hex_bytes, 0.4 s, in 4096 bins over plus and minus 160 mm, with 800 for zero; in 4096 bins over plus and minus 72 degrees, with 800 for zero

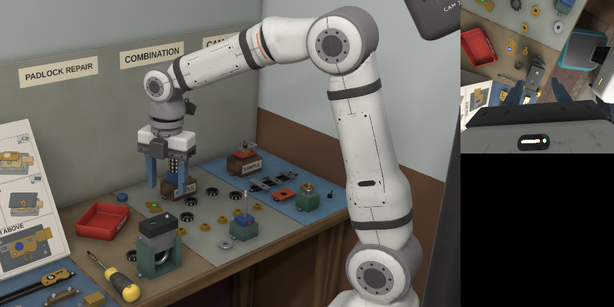R -112 595 1160, 0 100 -1, 93 -1 -38, 59. Base. Camera 792, 1 41 91, 100 -3 0

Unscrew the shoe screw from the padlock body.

8017F59047F7805C7BD3F800800800
